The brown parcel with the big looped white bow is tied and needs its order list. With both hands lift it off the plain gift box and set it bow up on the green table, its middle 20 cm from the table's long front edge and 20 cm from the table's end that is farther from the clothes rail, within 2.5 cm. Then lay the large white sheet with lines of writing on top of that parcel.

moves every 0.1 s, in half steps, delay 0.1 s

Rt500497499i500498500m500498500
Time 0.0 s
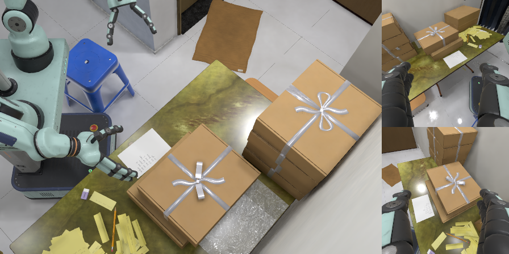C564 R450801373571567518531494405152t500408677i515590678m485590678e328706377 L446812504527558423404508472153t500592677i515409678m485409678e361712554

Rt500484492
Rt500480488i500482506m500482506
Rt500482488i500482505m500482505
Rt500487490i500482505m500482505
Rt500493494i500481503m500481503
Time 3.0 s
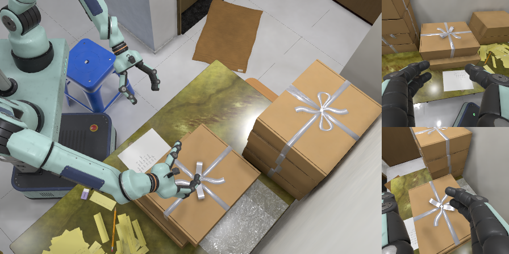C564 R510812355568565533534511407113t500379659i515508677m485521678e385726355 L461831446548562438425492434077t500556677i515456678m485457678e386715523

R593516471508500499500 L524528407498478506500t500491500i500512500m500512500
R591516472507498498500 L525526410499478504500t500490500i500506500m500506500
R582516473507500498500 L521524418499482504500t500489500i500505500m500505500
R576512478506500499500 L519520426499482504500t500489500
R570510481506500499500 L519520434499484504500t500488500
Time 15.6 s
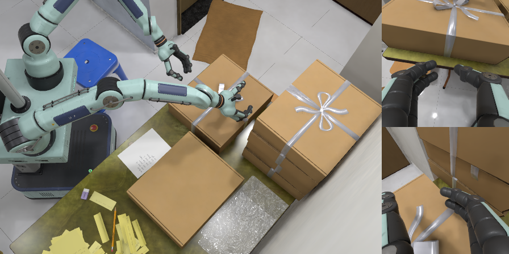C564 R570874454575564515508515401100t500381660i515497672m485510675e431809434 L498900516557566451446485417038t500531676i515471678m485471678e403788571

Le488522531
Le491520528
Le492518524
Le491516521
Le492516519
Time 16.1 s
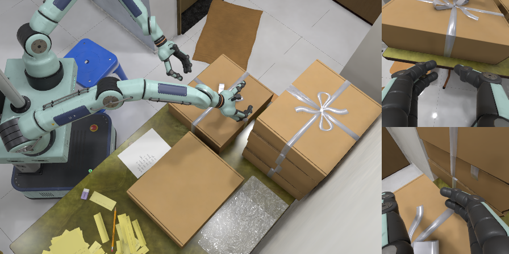C564 R570874454575564515508515401100t500381660i515497672m485510675e431809434 L498900516557566451446485417038t500531676i515471678m485471678e400793578

hold
Le495512513
hold
Rt500502502i500505502m500505501 Lm500501500e496512512
R482496504497494500500t500530515i500555506m500545503 L492502494503506492500t500497500i500503500m500502500
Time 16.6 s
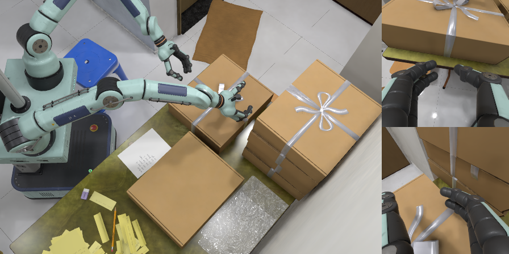C564 R570874454575564515508515401100t500381660i515497672m485510675e431810434 L498900516557566450446485417038t500531676i515471678m485471678e399796582

R453494514490482503500t500558516i500554507m500546503 L480506487508514483500t500495499i500504499m500504499
R429490516485470503500t500549512i500555503m500538502 L471506482513520474500t500498500i500502500m500502500
R418490502482462504500t500525502i500532499m500526499 L467506477516524470500t500497499i500503499m500504499
R414492483479458507500t500500499i500522498m500518499 L467506474516526467500t500500501i500500501m500499500
R409490470475450509500t500492500i500516499m500516499 L465508470517530465500m500499500
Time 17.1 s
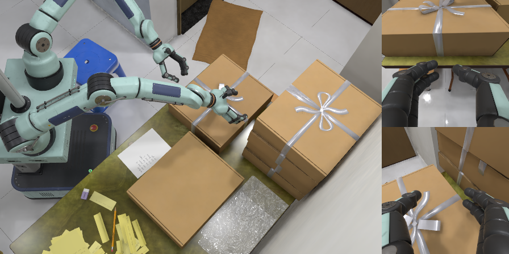C564 R557873456571567522525505403101t500433677i515558679m485557679e426793428 L492901513560561448434501425032t500528676i515474678m485474678e392810595

R400490455471440508500t500490500i500513500m500513500 L458510470519532459500
R393490445468434508500t500490500i500512500m500512500 L453510466522536456500
R390490439467432510500t500491500i500509500m500510500 L452510465520536455500
R390488442469432511500i500506500 L454510464520538455500i500500499
R392490441469434511500 L454512464522538456500
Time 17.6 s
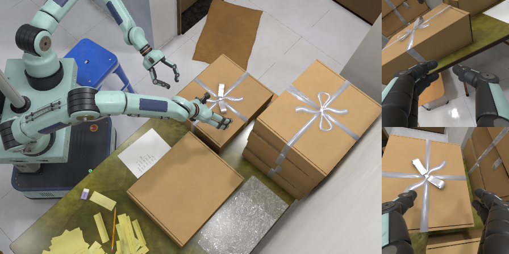C564 R531871446552578535570484430136t500420677i515579678m485579678e418775404 L482903504564548440423540450032t500528677i515473679m485473678e383832605

R392492441467434510500 L454512464523536454500
R390494442466434511500 L453512466522536456500
R392506443466434511500 L455512467522538456500
R393524445466436511500 L456510466522538456500
R394540447466436511500 L454510464522536456500
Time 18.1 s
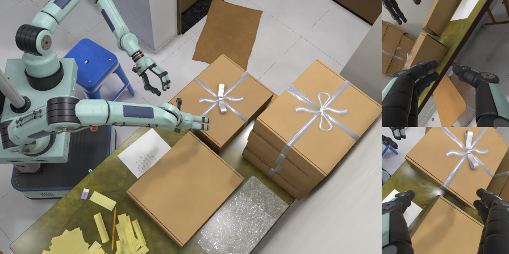C564 R502869432526591533596477487142t500417677i515582678m485581678e407765391 L470906495559537428436576487032t500528677i515474678m485473678e376847609

R394544450466436511500 L454510464522536456500
R393546449466436511500 L454510464523538454500
R393546449464436510500 L457510464525538456500
R401554451468440508500 L461514449520530465500
R417568453474450507500 L467518426512520479500
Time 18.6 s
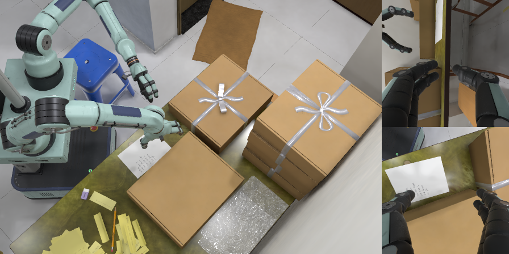C564 R474880419506599513587488548142t500417677i515582678m485581678e400760389 L458908485547531417474594521032t500528677i515474678m485473678e374856608

R445584460481466505500 L475520415506510489500
R474592472 L482520420
R492584481 L486516436
R498568486 L491512450
R499540492499500502500 L493506469500500500500
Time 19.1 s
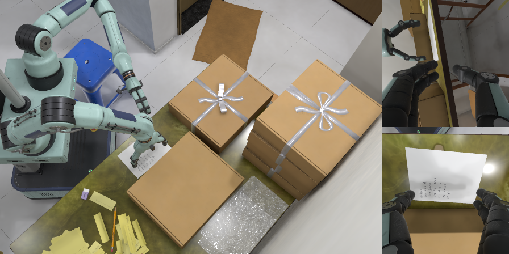C564 R461901410501600501572499569142t500417677i515582678m485581678e405764390 L452913466542531415486595528032t500528677i515474678m485473678e387860601

R500516497 L497502488
hold
hold
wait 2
R499502502
R500508503501502498500
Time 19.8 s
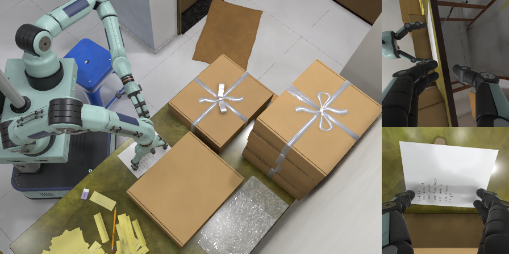C564 R461906409500600500572500569142t500417677i515582678m485581678e409767391 L451914462542531415486595528032t500528677i515474678m485473678e391861599

R499510504
R500512503500502500500
R499512502
R500512500
R500512500
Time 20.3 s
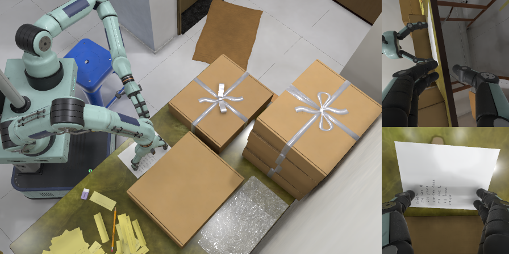C564 R461909409500600501573499568142t500417677i515582678m485581678e410768392 L451914462542531415486595528032t500528677i515474678m485473678e391861599

R500500500
hold
hold
hold
hold
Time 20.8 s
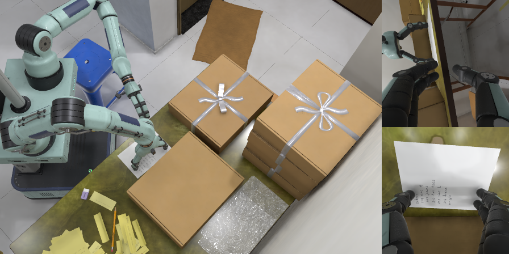C564 R461909409500600500573500568142t500417676i515582678m485581678e410768392 L451914462542531415486595528032t500528677i515474678m485473678e391861599

hold
R500502500
R499506502
R499506514
R498504532501498498500
R499504553501496498500
R500504568500496500500
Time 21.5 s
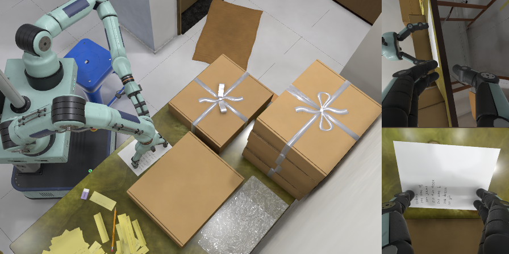C564 R461909414501600500572499569143t500416676i515582678m485581678e410768394 L451914462542531415486595528032t500528677i515474678m485473678e391861599

R500504584500496500500
R500504591501494498500
R498504587501494498500
R500504578500496500500t500502501
R499504563500496500500i500500499
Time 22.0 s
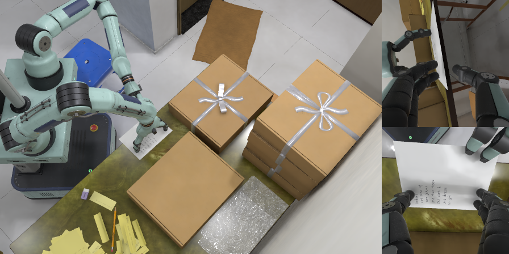C564 R461909434501600500569499572143t500416676i515582678m485581678e412770406 L451914462542531415486595528032t500528677i515474678m485473678e391861599

R500506546
R499504524
R500504510
hold
R499504502503500500500i500500501
hold
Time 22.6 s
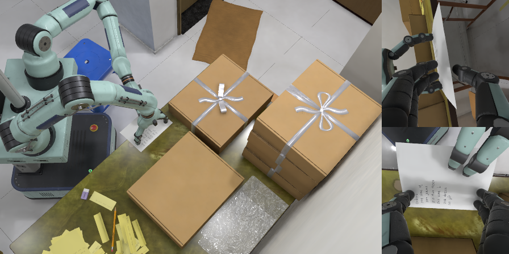C564 R461909442501600500568500573143t500416676i515582677m485582678e413771412 L451914462542531415486595528032t500528677i515474678m485473678e391861599

hold
R500486497 Lt500496499i500503500m500503500
R502464494m500501500 Lt500494499i500504500m500504500
R506438489501500498500 L500498500m500504500
R509422482501500496500t500499500 L500496500t500496500i500504500m500504500
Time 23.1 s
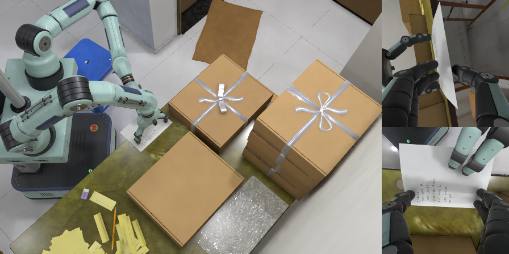C564 R461906442500600501568499573142t500418677i515582678m485582678e411769410 L451914462542531415486595528027t500525676i515475678m485475678e390861599

R517420462500500487500m500499500 L500496500t500496500i500504500m500504500
R523426442498500476500m500499500 L498496499t500496500i500504500m500504500
R530430429498500470500 L500496500t500496500i500504500m500504500
R531434425499500469500 L500496500t500496500i500504500m500504500
R533438422499500466500 L500496500t500496500i500504500m500504500
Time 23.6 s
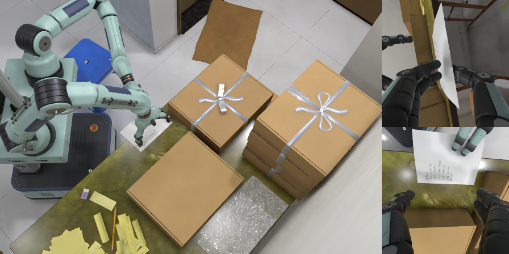C564 R467886431516599500567489573143t500417677i515582678m485582678e398757401 L451913462542531415486595528015t500519676i515481678m485481678e391860599

R532438423499500466500 Lt500496500i500504500m500504500
R530440429497500468500 L500496500t500496500i500504500m500504500
R527446433498502470500 Lt500496500i500504500m500504500
R523456444498500476500 L500496500t500496500i500504500m500504500
R518466458499500482500 L500496500t500496500i500504500m500504500
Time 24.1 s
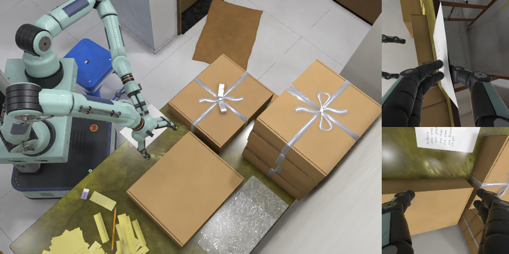C564 R475871411543590500561471573143t500416677i515582678m485581678e382749392 L451912462542531415486595528004t500513676i515487678m485487678e391859599

R510482477 Lt500496500i500504500m500505500
Lt500496500i500504500m500505500
Lt500496500i500505500m500505500
Lt500495500i500505500m500506500
Li500505500m500507499
